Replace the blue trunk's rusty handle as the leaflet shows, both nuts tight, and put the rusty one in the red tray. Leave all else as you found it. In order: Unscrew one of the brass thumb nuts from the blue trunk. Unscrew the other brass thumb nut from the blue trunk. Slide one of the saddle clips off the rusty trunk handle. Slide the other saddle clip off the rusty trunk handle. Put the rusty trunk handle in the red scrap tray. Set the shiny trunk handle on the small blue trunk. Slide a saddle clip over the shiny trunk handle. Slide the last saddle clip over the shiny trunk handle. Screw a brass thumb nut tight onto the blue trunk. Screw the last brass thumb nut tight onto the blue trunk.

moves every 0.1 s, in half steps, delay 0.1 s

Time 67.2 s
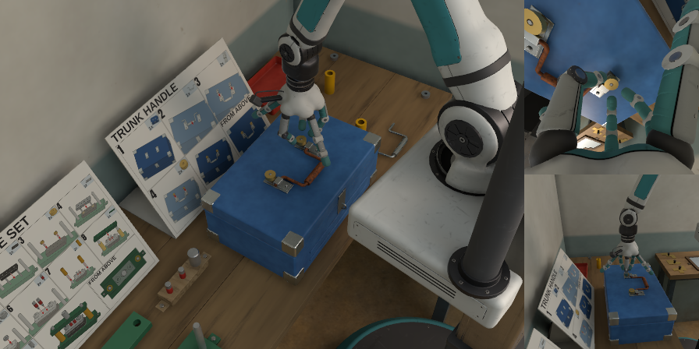C549 R511755505500600500572500569034t500475647i611464631m515520647r486520647l389464631e546604468

R503508501
R503502501
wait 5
Rt500504500m498497500r502497500
Rt500505500m497496500r503496500
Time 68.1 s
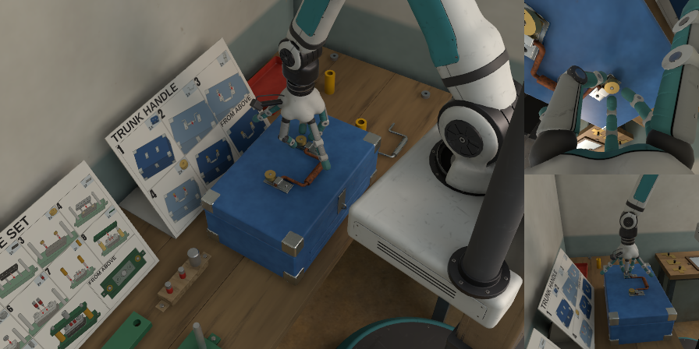C549 R511757505500600500572500569034t500475647i611464631m515520647r486520647l389464631e545605469

Rt500505500m497495500r503495500
Rt500505500m497495500r503495500
Rt500505500m497495500r503495500
Rt500505500m496495500r502497500
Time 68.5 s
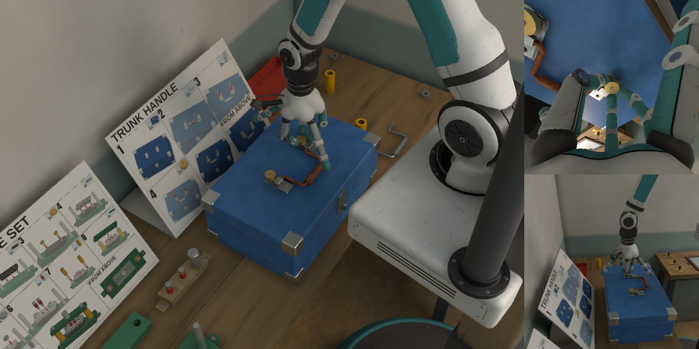C549 R511757505500600500572500569022t500481647i611464631m511515647r489515647l389464631e545604469

Rt500501499m498498499r502498499
Rt500504497i501500499m497496497r503496497l499500499
Rt500507495i498501502m495494495r505493495l502501502
Rt500508496i495502505l505502505
R502498499500476500500t500505498i493502505m496495497r504495497l507502505
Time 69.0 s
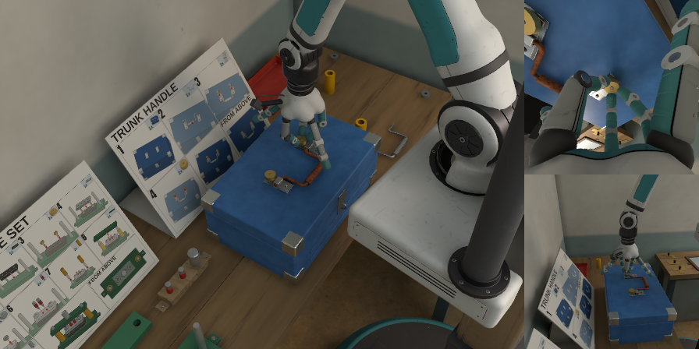C549 R511756505500600500572500569018t500484646i609465633m510514647r489514647l391465633e545604469

R502498499500436500500t500503499i495502504m497496498l505502504
R502500499500408500500t500502499i497501502l503501502
R502502499500398500500i496501503l504501503
R502502499500394500500t500502499m499496498
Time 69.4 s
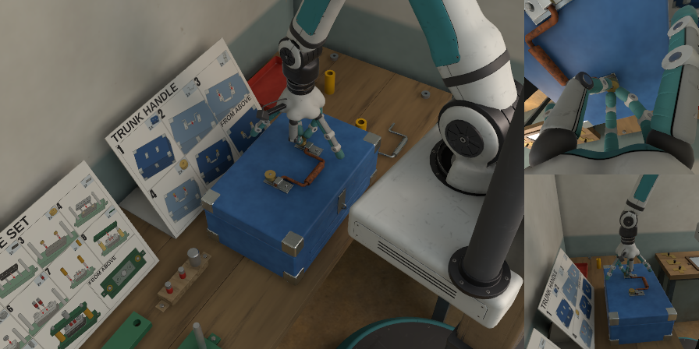C549 R511756505500600500521500598012t500487644i603467637m507513646r491511645l397467637e545604469

R502502499500394500500t500503499i495501503m498496498r504497498l505501503
R503504498500396500500i496501502m498495498l504501502
R503504498500396500500t500504498i496501503m498495498r504497498l504501502
R503504498499396498500i495502503l505502503
